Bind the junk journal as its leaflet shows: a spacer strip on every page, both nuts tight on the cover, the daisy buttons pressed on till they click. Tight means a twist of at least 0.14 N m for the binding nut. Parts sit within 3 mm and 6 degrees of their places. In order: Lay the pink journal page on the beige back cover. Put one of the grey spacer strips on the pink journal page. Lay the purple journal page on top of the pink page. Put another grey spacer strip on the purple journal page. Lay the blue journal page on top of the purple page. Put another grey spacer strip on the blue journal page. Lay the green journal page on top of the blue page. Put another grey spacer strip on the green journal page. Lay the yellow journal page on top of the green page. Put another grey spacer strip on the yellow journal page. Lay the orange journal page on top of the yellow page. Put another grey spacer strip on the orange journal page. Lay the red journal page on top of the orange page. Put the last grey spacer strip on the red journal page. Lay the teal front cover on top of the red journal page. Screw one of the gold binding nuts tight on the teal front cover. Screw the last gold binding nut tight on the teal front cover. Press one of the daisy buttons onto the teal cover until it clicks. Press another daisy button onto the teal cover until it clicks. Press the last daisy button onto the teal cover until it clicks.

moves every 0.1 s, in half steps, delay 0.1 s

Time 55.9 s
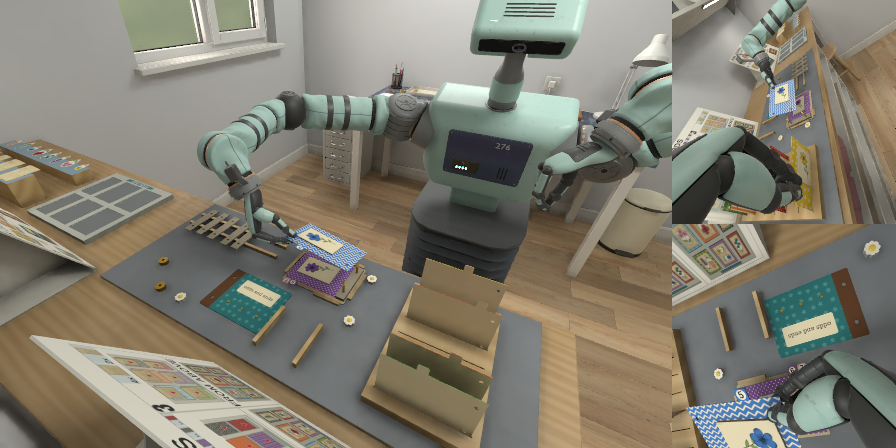C536 R481598378593533481464591481000t512537604i518544605m502543606e474561463 L594571369500600500600500506000t512466604i518458605m504459605e689519378

R498536510534504489500
R499532508530504490500
R500524506522504493500
R502512505511502498500
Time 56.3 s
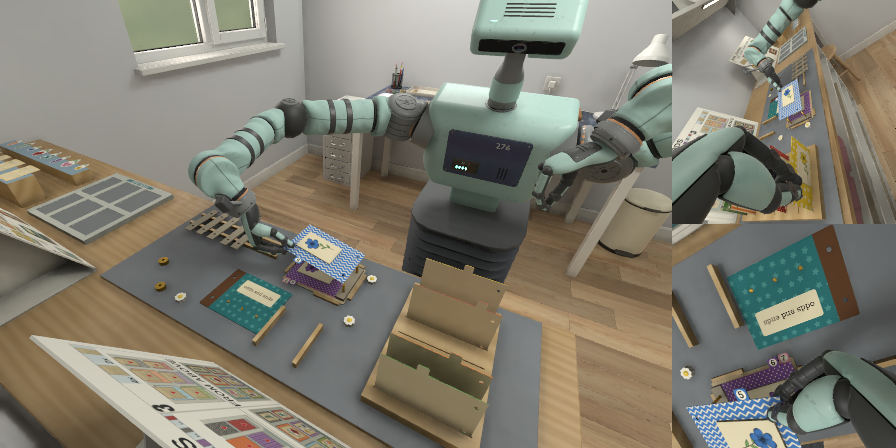C536 R480606380595528485472596504000t512537604i518544605m502543606e475563455 L594571369500600500600500506000t512466604i518458605m504459605e689519378

hold
hold
hold
R503502499497496501500
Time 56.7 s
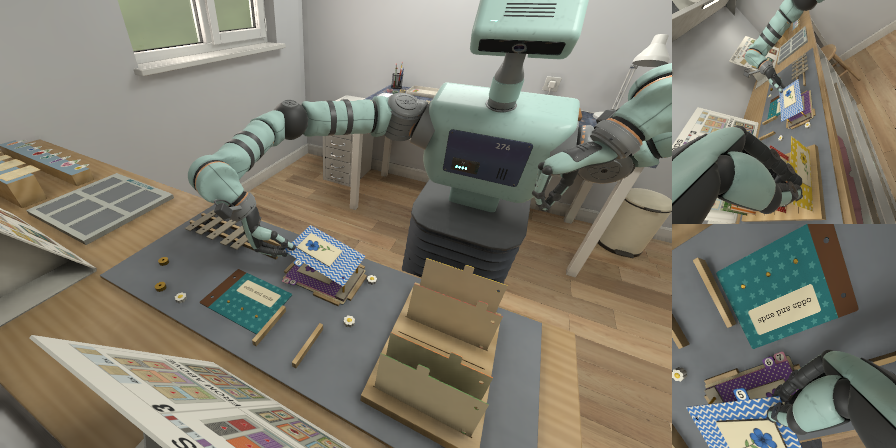C536 R480607380595528486472596508000t512537604i518544605m502543606e475564454 L594571370500600500600500506000t512466604i518458605m504459605e690519378

R503506499495494502500
R503506499
R504504501497500501500
R503506503t505532480m502485491
